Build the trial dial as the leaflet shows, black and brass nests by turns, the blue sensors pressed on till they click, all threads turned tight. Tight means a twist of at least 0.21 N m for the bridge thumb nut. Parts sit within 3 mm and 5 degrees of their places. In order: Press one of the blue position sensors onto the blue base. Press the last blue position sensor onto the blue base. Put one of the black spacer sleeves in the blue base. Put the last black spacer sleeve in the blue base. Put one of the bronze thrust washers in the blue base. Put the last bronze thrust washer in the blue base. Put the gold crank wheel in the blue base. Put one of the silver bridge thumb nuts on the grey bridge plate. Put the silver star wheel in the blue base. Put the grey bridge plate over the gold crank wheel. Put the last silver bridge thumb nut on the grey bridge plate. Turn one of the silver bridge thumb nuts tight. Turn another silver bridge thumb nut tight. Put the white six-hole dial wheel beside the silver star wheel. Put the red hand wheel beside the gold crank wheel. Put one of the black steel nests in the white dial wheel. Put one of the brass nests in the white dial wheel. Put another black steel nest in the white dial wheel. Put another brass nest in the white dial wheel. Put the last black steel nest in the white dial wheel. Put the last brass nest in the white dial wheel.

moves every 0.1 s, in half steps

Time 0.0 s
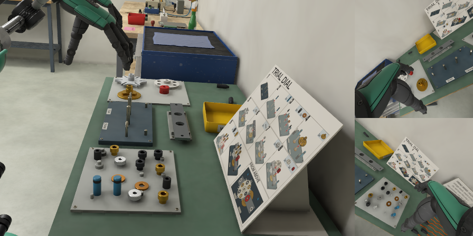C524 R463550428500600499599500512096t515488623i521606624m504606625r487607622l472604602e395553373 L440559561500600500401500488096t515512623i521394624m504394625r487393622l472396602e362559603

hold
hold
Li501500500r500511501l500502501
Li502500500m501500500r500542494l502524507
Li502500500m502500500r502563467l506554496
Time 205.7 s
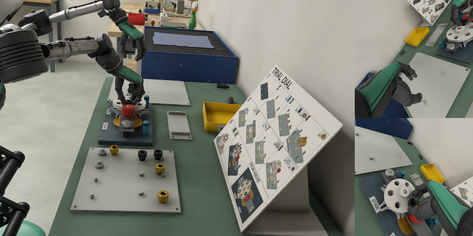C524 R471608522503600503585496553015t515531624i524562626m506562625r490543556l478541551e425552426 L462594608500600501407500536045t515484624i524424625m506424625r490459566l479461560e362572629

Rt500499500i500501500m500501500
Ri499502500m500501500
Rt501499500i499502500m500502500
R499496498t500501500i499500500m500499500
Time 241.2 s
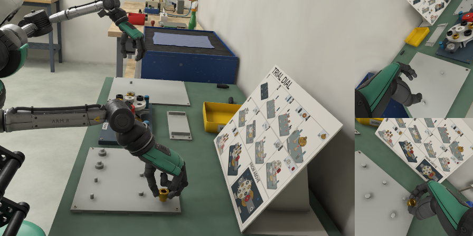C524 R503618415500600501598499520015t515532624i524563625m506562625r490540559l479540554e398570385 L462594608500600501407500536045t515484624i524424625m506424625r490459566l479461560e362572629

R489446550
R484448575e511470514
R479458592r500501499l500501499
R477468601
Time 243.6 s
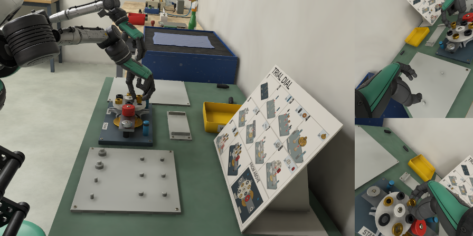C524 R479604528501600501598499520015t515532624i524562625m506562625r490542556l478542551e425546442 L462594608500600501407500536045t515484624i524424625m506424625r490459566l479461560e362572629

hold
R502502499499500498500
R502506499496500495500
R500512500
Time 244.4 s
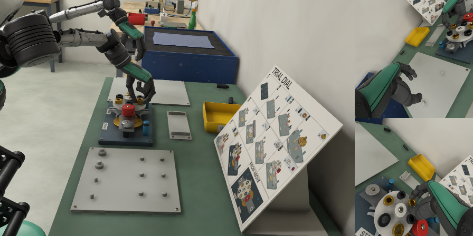C524 R479607527503600499598498520015t515532624i524562625m506562625r490542556l478542551e425547442 L462594608500600501407500536045t515484624i524424625m506424625r490459566l479461560e362572629

R497506500t501517494i498491497m500492497r500501500
R499510498t500506498i499497499m500497499
Rt500499500i500501500m500501500r500499500
Rt500499500i500501500m500501500r500499500
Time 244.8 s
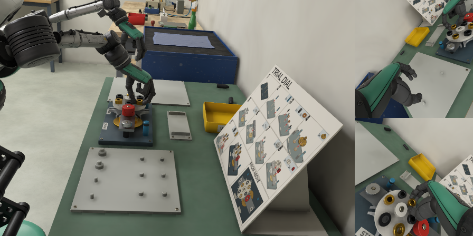C524 R479608527503600499598498520018t515531624i524564625m506564625r490542556l478542551e426547442 L462594608500600501407500536045t515484624i524424625m506424625r490459566l479461560e362572629

Rt500498500i500501500m500501500
R499498498t500497500i500502500m500502500
R499480498500498500500t500496500i500503499m500503499
R498456491500496500500t500496500
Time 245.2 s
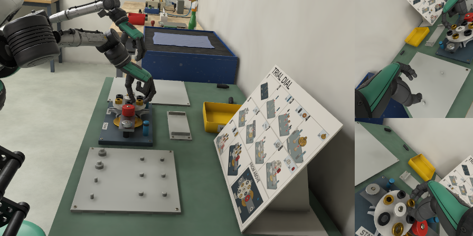C524 R479607527502600499598498521023t515528624i524566625m506566625r490542556l478542551e426547442 L462594608500600501407500536045t515484624i524424625m506424625r490459566l479461560e362572629

R498440466500492500500i500501500r500499502l500498502
R495436440500490500500r500499503l500499503e478480435
R494448417501488502500m500500501r500499507l500499504e473486416
R493464405501486502500
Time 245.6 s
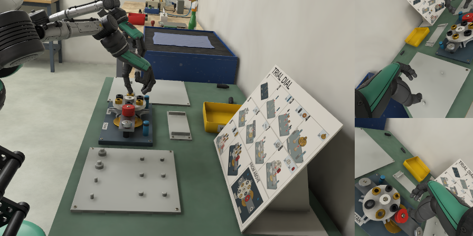C524 R478594513502600500596498529026t515526624i524568625m506568625r491540561l478541554e421544429 L462593608500600501407500536045t515484624i524424625m506424625r490459566l479461560e362572629

R492478398500486503500m501500500l501498504
R492484398500486503500r500500502
R492488398500486500500r500500502l501499503e460526409
R491492397500486500500r500500502e454528414
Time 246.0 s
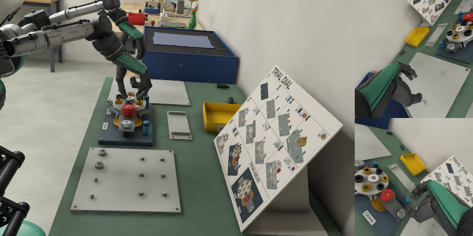C524 R476591491502600501592498539026t515526624i524567625m507568625r490540565l479539558e414548408 L462594608500600501407500536045t515484624i524424625m506424625r490459566l479461560e362572629

R491496397500486503500l500500502e451532421
R492498395500488503500e450540425
R492500398500488503500e450540435
R493502403500488503500
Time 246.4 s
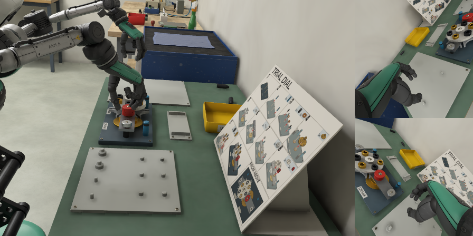C524 R474591469500600501588499547026t515526624i524567625m507568625r490540566l479539560e403557392 L462593608500600501407500536045t515484624i524424625m506424625r490459566l479461560e362572629

R494506420500490500500
R495508443500492500500
R497506471
R501502492
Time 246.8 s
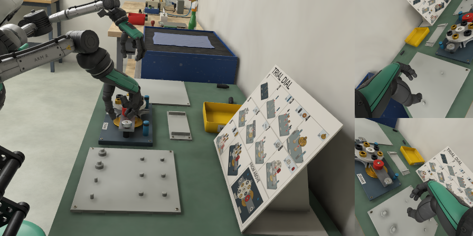C524 R473593459500600502586499551026t515526624i524567625m507568625r490540566l479539560e396563385 L462594608500600501407500536045t515484624i524424625m506424625r490459566l479461560e362572629

hold
hold
hold
hold
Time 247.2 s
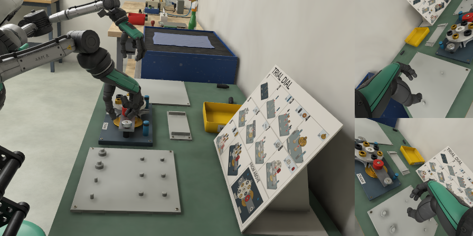C524 R473593459500600501586499551026t515526624i524567625m507568625r490540566l479539560e396563385 L462594608500600501407500536045t515484624i524424625m506424625r490459566l479461560e362572629

hold
hold
hold
hold
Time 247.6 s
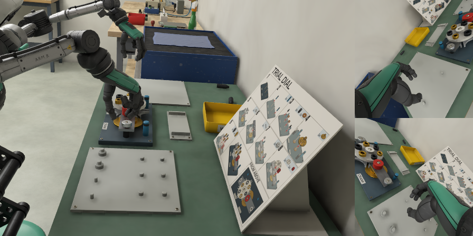C524 R473592459500600501586499551026t515526624i524567625m507568625r490540566l479539560e396563385 L462594608500600501407500536045t515484624i524424625m506424625r490459566l479461560e362572629

done
